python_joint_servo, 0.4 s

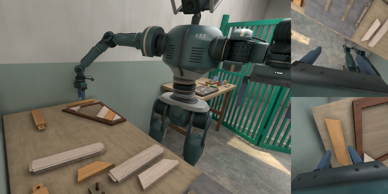R joints 1 92 -59 63 129 -42 147, 195 -702 55, 0 -1 -100, 23 97 -1, 54. L joints 91 85 -78 133 -80 100 -131, 304 328 335, 0 0 -100, 0 -100 0, 110. Torso joints 508. Base. Camera 840 240 487, -81 -48 -35, -54 84 9
right.servo_j([0.011, 1.612, -1.034, 1.106, 2.244, -0.727, 2.572])
right.gripper.move(0.054)
left.servo_j([1.596, 1.491, -1.354, 2.322, -1.402, 1.744, -2.295])
left.gripper.move(0.110)
torso.move(0.508)
base.move(0.000, 0.000, 0.000)

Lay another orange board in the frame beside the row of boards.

right.servo_j([0.017, 1.579, -1.025, 1.071, 2.228, -0.738, 2.564])
left.servo_j([1.596, 1.490, -1.354, 2.323, -1.402, 1.745, -2.294])
